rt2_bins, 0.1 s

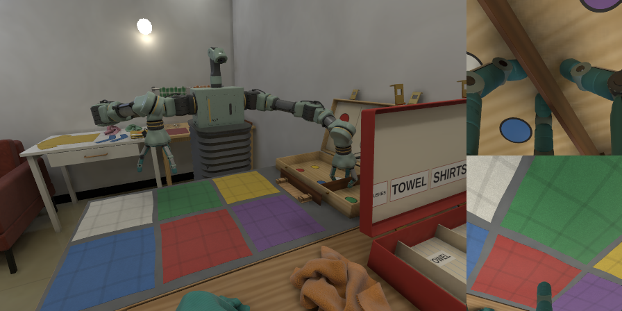R 406 -356 167, 0 0 -100, 0 100 0, 142, tips 0 -82 147, 71 41 147, -71 41 147. L 622 391 33, 3 21 -98, 100 -2 2, 32, tips 0 25 147, 21 -12 146, -20 -12 146. Base. Camera 1243 -359 484, -88 32 -34, 35 93 -3

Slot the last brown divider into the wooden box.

0 128 128 128 128 128 128 0 128 128 128 128 128 128 128 128 128 128 128 128 128 128 128 192 128 128 128 128 128 128 127 128 128 128 128 128
